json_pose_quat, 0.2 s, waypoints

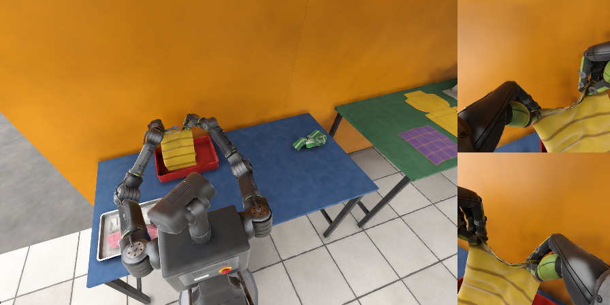R 748 -48 1049, 31 51 -80, 90 11 41, 0, tips 16 39 124, 22 52 126, 7 50 126, -12 43 120, -28 49 109. L 721 82 1076, 43 -10 -89, -90 -10 -43, 0, tips 15 -38 125, 22 -50 125, 4 -52 127, -12 -47 122, -28 -49 109. Base. Camera -270 -13 1909, 64 -19 -74, -30 -95 -2
{"right": {"position": [0.748, -0.048, 1.049], "rotation": [0.042, -0.591, -0.743, -0.311], "gripper": 0.000, "thumb": [0.016, 0.039, 0.124], "index": [0.022, 0.052, 0.126], "middle": [0.007, 0.050, 0.126], "ring": [-0.012, 0.043, 0.120], "little": [-0.028, 0.049, 0.109]}, "left": {"position": [0.721, 0.082, 1.076], "rotation": [0.114, -0.713, 0.662, -0.199], "gripper": 0.000, "thumb": [0.015, -0.038, 0.125], "index": [0.022, -0.050, 0.125], "middle": [0.004, -0.052, 0.127], "ring": [-0.012, -0.047, 0.122], "little": [-0.028, -0.049, 0.109]}, "base": [0.000, 0.000, 0.000]}

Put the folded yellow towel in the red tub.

{"right": {"position": [0.757, -0.050, 1.048], "rotation": [0.040, -0.587, -0.745, -0.314], "thumb": [0.019, 0.075, 0.105], "index": [0.018, 0.028, 0.115], "middle": [0.005, 0.039, 0.120], "ring": [-0.011, 0.043, 0.119]}, "left": {"position": [0.728, 0.080, 1.076], "rotation": [0.119, -0.714, 0.659, -0.204], "thumb": [0.017, -0.060, 0.117], "index": [0.020, -0.040, 0.121], "middle": [0.004, -0.044, 0.123]}}
